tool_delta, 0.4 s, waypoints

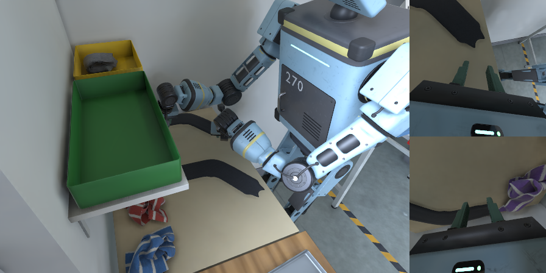R -184 701 898, -21 94 26, -91 -10 -39, 41. L 95 707 839, 4 82 57, 100 -1 -7, 40. Base. Camera 1553, 1 65 76, 100 -1 0

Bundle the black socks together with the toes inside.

R499500500500500500500 L500500501 B500462500
